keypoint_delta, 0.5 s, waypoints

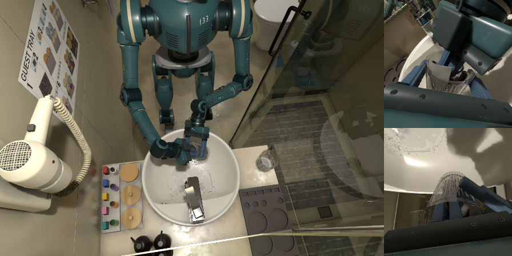R 62 993 331, 79 60 10, -27 19 95, 7. L 42 981 333, -9 49 -87, -72 57 40, 82. Base. Camera 1912, 3 91 42, 100 -3 0

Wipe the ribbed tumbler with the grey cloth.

R498489504471531471505502454 L499501500504495498491507504
